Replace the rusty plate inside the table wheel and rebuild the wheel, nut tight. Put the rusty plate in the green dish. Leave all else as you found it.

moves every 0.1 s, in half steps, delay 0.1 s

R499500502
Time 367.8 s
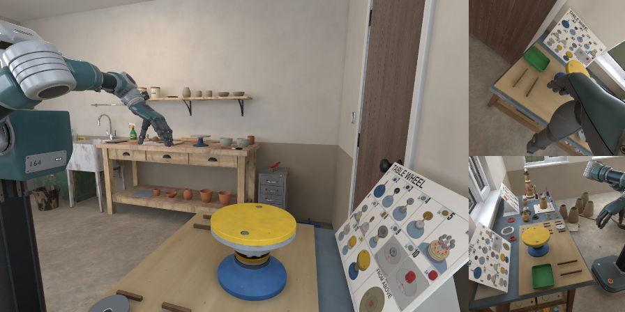C509 R431522458500600500597500476096t515488623i521606624m504606625r487607622l472604602e398477381

R499496502
R498486503e500488500
R496472502e500474500
R496460502e500462500
R497450501e498456499
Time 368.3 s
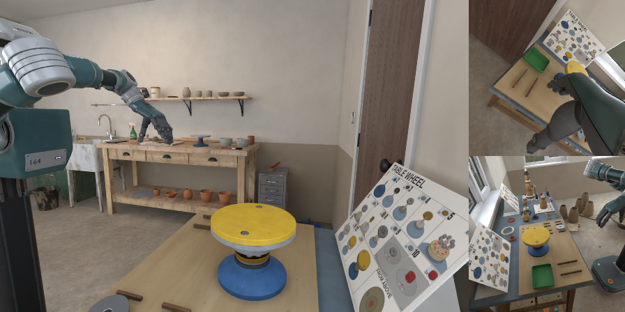C509 R431519458500600500597500476096t515488623i521606624m504606625r487607622l472604602e398474381

R499448502e500456500
R499450502e500456500
R499458502e502458501
R499456502e500456500
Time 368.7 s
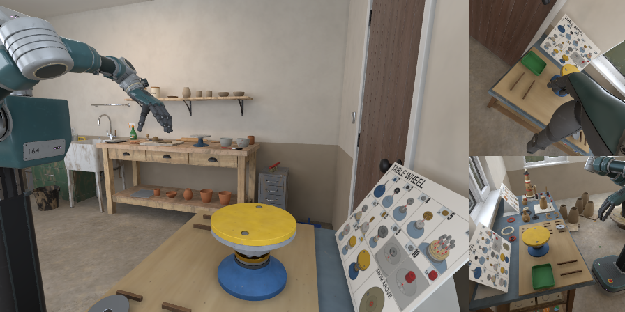C509 R431509458500600500597500476096t515488623i521606624m504606625r487607622l472604602e398465381

R499458502e501458498
R496454502e500456500
R496456502e500458500
R496460502e500460500
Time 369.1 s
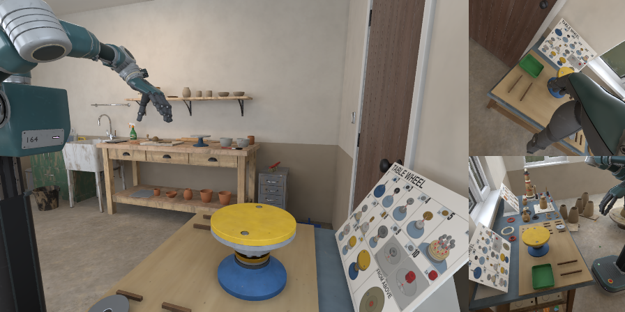C509 R431500458500600500597500476096t515488623i521606624m504606625r487607622l472604602e398456381

R499462502e501462498
R499460502e503460499
R499456502e501458498
R496456502e500458500
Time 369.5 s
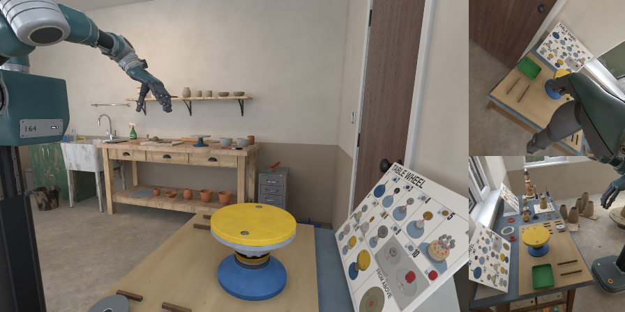C509 R431492458500600500597500476096t515488623i521606624m504606625r487607622l472604602e398448381

R496460502e501462498
R499472502e503466499
R499488502e503482499
hold
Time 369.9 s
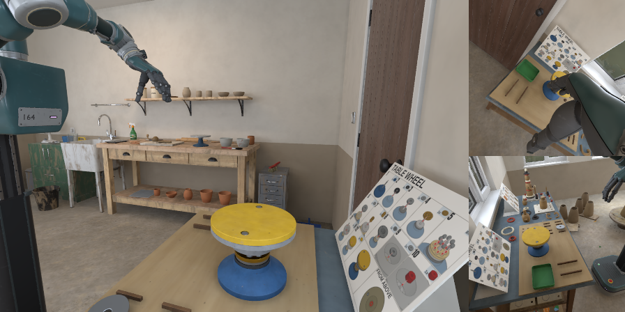C509 R431484458500600500597500476096t515488623i521606624m504606625r487607622l472604602e398439381

hold
hold
hold
hold
B502501500
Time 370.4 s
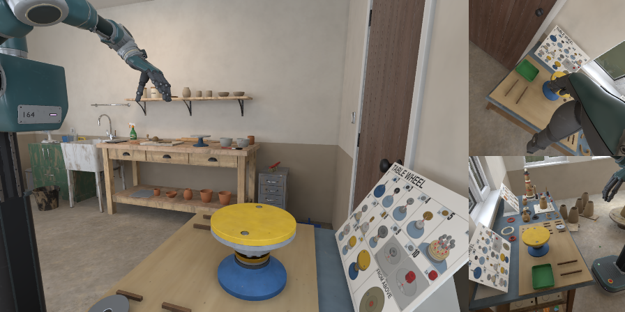C509 R431484458500600500597500476096t515488623i521606624m504606625r487607622l472604602e398439381

B507506499
B516514497
B525524496
B534531495
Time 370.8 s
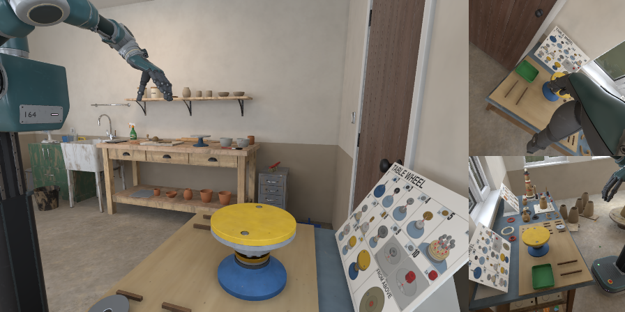C509 R433483458501600501597499476096t515488623i521606624m504606625r487607622l472604602e401439382

B540538494
B546542493
B550545492
B552546492
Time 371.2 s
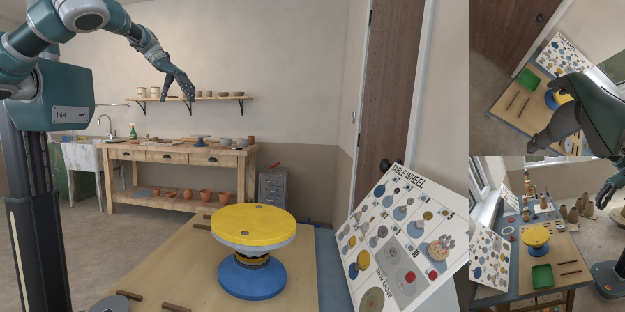C509 R453484468500600500597500474096t515488623i521606624m504606625r487607622l472604602e419439392

B552547492
R496498502 B551546492
B548544493
B543539493
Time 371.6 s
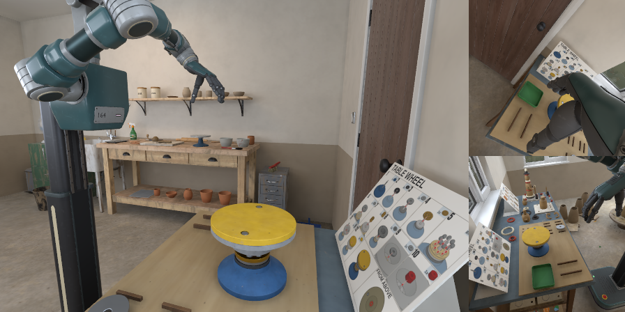C509 R479484477500600500596500472096t515488623i521606624m504606625r487607622l472604602e443439402

B537534494
B530527495
B521520497
B512512498
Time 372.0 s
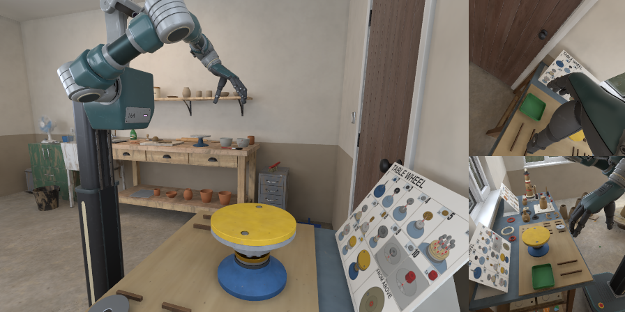C509 R499484485500600500596500470096t515488623i521606624m504606625r487607622l472604602e461439410

hold
hold
hold
hold
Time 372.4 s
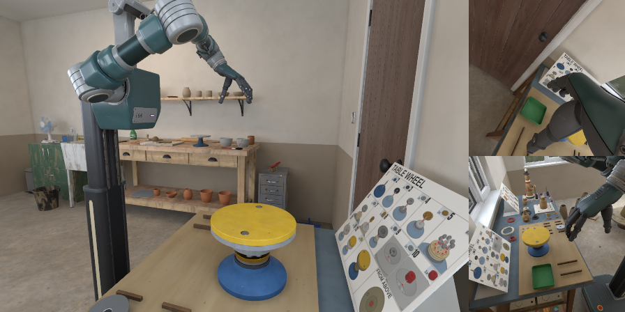C509 R502484487500600500595500470096t515488623i521606624m504606625r487607622l472604602e464439412

hold
hold
hold
hold
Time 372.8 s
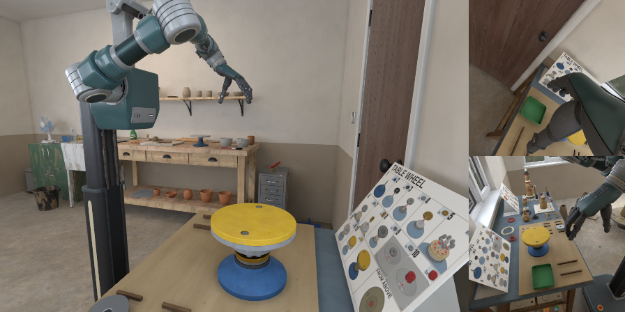C509 R502484486500600500595500470096t515488623i521606624m504606625r487607622l472604602e464439412

hold
hold
R498504503502502501500
R496508502509504505500e498502492
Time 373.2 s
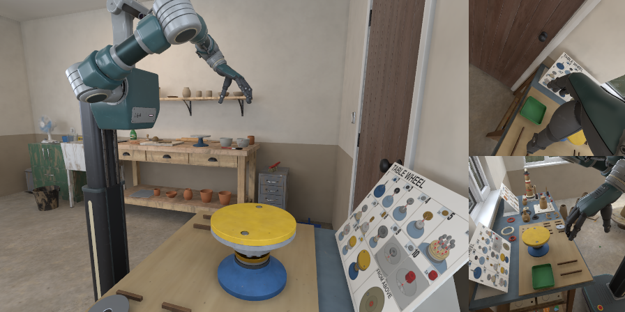C509 R502484486500600500595500470096t515488623i521606624m504606625r487607622l472604602e464439412

R491516504516506508500e496504483
R486520503523510512500e493504477
R482528506530516516500e492506471
R479532508536520522500e489506465
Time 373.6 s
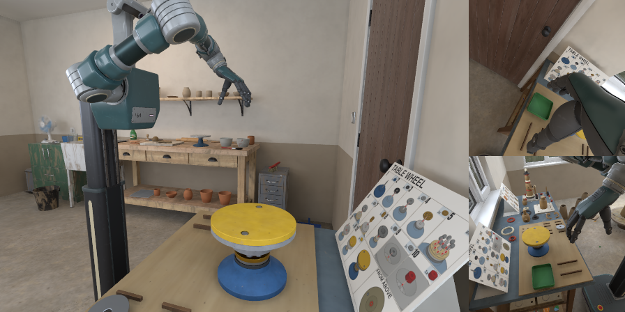C509 R500487487495599510594508466096t515488623i521606624m504606625r487607622l472604602e464439409

R473532509543526526500e486508458
R468532511551534532500e483510452
R465526511557542538500e479512447
R464522513560550544500e476514443
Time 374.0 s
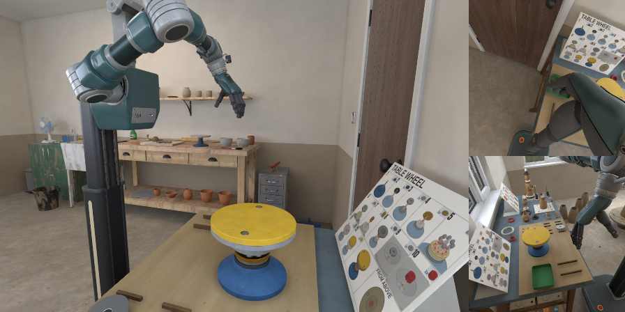C509 R495493490483590541583535457096t515488623i521606624m504606625r487607622l472604602e461441401

R467512512564560552500e471516440
R471502513567568558500e466518437
R481490507570578565500e462520436
R493482500572584573500e457524436
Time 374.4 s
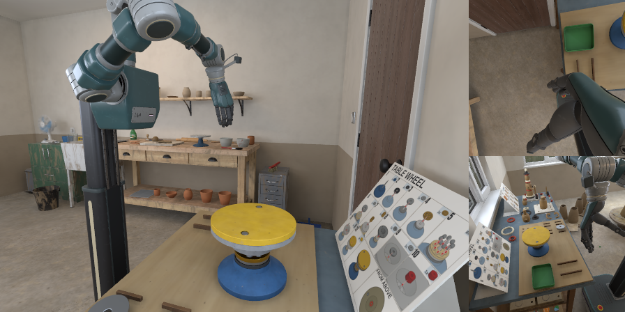C509 R489494494483555582544579457096t515488623i521606624m504606625r487607622l472604602e455443389

R507474488573592580500e452526433
R523472474574596586500e448528435
R539474456575600591500e445530437
R552482436578604595500e439534439
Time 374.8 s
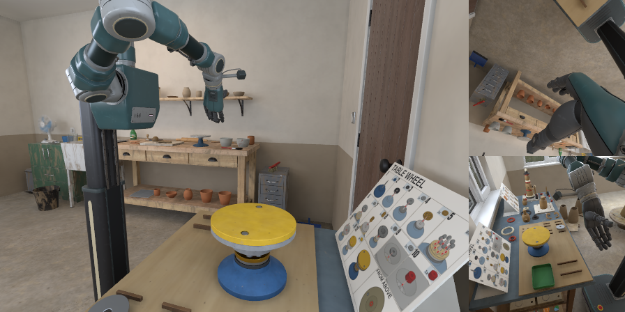C509 R491488492525507596476597499096t515488623i521606624m504606625r487607622l472604602e446447376

R558494414580606599500e435536441
R558510395582606600500
R553530377583606598500
R542550364582604596500
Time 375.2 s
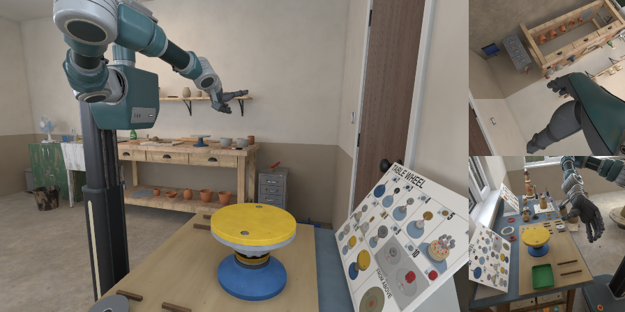C509 R505486473584503554451545574096t515488623i521606624m504606625r487607622l472604602e433453365

R526568356581604590500
R505582355578604583500e428534465
R481594359574604579500e429530470
R462598368569600571500e432526477
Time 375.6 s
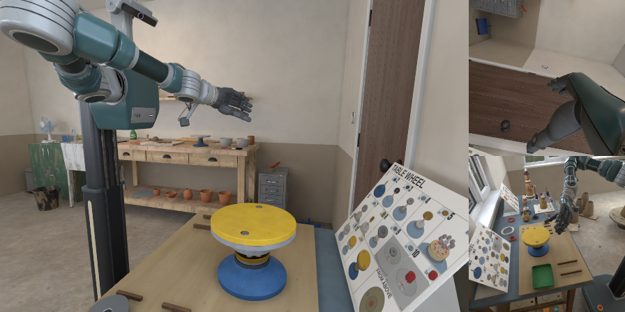C509 R512501442588547501512476596096t515488623i521606624m504606625r487607622l472604602e419460356

R443600380563596565500e433522479
R429596395556592558500e438522485
R418592412547586553500e444522489
R415582428540578546500e449520492
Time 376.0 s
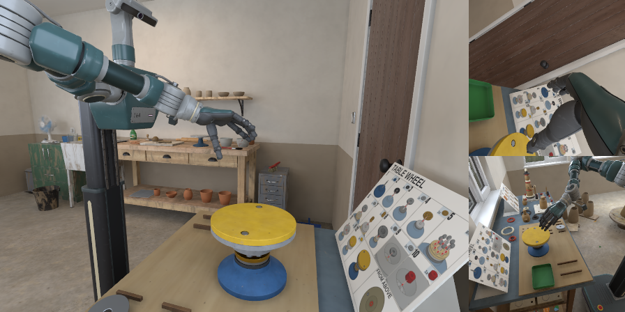C509 R500523416549586485580463547096t515488623i521606624m504606625r487607622l472604602e405465352

R414570445533570542500e453514492
R419558459526560535500e463512496
R429546470519550530500
R441536478514540523500
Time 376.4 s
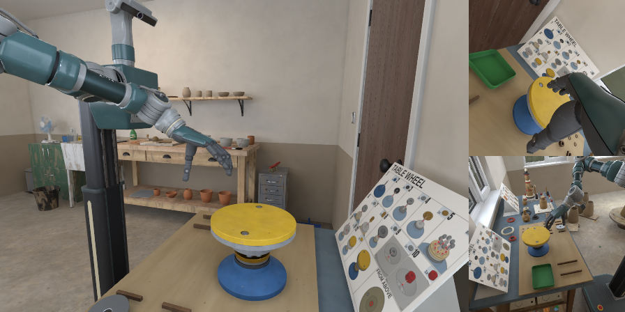C509 R482539403515599493599485494096t515488623i521606624m504606625r487607622l472604602e396469351

R455526486510530518500
R471516494505518510500
R487506499501508506500
R496500502
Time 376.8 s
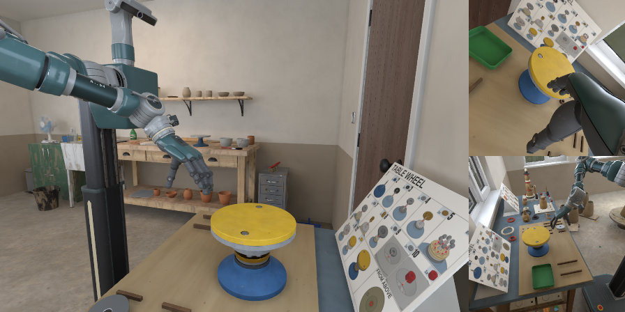C509 R471545399501600500596499471096t515488623i521606624m504606625r487607622l472604602e392471350

hold
hold
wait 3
R498498503
R497498505
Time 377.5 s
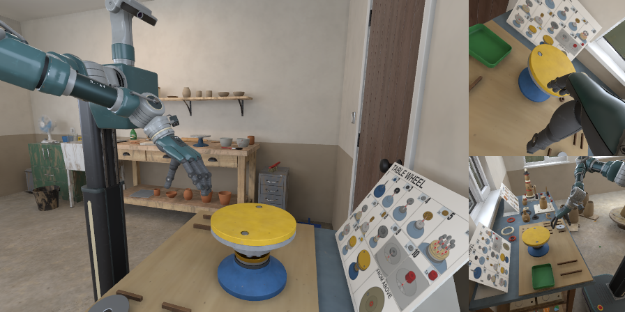C509 R471545399500600500595500470096t515488623i521606624m504606625r487607622l472604602e392471350

hold
hold
R501502503
R500516500
R502534497e499516497
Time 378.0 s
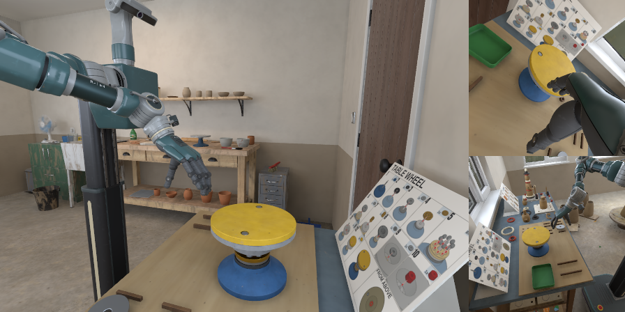C509 R471545399500600500595500470096t515488623i521606624m504606625r487607622l472604602e392471350

R503548492e501526498
R504552493500498500500e504530500
R509540494e507524500
R514522497
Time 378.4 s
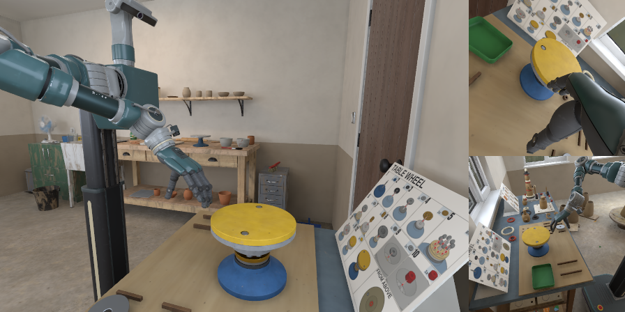C509 R472554397500600500595500470096t515488623i521606624m504606625r487607622l472604602e393475350

R517506496
R514500500
R509500501
hold
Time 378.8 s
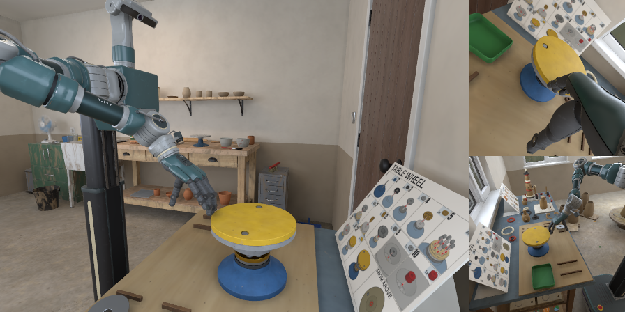C509 R475557396500600500596500471096t515488623i521606624m504606625r487607622l472604602e396476350

hold
Rm500502500
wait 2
R503500499m500503500
Rm500503499
hold
